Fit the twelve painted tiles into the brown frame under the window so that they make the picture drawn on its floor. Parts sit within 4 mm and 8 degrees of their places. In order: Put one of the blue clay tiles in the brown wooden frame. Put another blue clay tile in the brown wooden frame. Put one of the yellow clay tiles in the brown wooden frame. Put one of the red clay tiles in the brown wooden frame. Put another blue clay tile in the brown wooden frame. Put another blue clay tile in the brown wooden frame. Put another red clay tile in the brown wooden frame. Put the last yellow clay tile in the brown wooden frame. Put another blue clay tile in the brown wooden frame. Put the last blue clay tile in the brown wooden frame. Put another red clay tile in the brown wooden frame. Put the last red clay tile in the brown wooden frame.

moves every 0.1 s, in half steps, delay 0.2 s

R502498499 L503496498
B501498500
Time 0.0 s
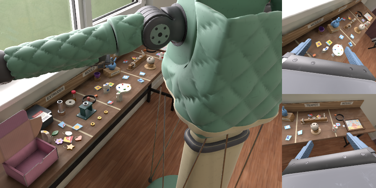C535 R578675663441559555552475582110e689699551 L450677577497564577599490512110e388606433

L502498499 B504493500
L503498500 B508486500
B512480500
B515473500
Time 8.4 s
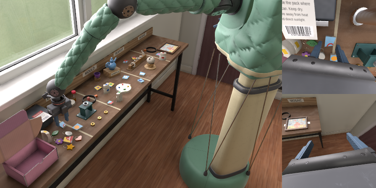C535 R663675771441559555552475582110e774699660 L406725502500600501564500577046e485571512

hold
hold
L504494499
L504492499
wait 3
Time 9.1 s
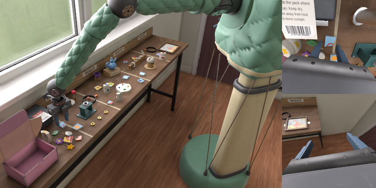C535 R663675771441559555552475582110e774699660 L407725502500600500564500577046e485571512

L503508500499500498500
L503518500
L501522502
L502516499
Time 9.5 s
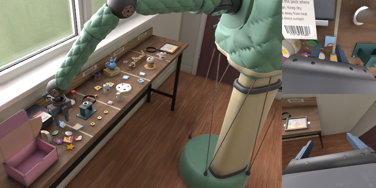C535 R663675771441559555552475582110e774699660 L407726502500600500564500577046e485571512

L504510499
R504498499
hold
L503496500500500500482
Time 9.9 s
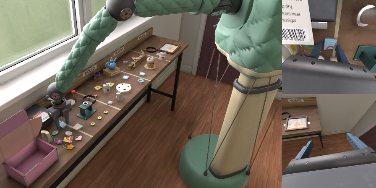C535 R663675771441559555552475582110e774699660 L407730502500600500564500577046e483575515

L503496500
hold
hold
hold
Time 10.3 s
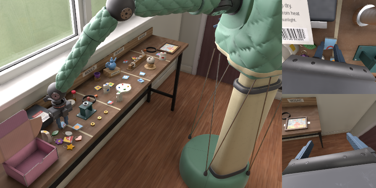C535 R663675772441559555552475582110e774699660 L407730503501600500564500577031e483575515

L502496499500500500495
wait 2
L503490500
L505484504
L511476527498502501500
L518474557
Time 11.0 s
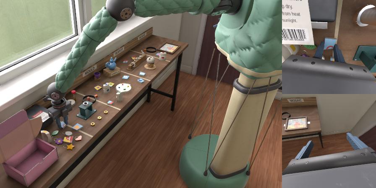C535 R663675771441559555552475582110e774699660 L407729503501600500564500577031e483574514

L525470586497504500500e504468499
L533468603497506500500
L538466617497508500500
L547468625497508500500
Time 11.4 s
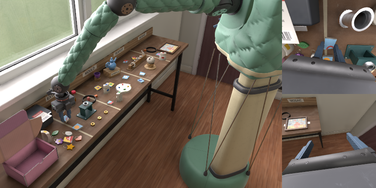C535 R663675771441559555552475582110e774699660 L410725513500600498565501576032e485568513

L555468629500510500500
L562470631502512499500
L565470632500514497500e497486510
L566472628502516496500
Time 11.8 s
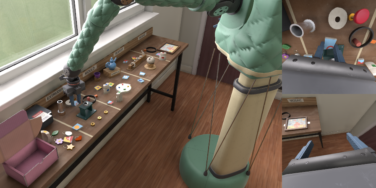C535 R663675772441559555552475582110e774699660 L421718543500600496571503570031e485557517

L570474630505518496500
L575476629505518496500
L575480626505518496500
L577482625505520496500
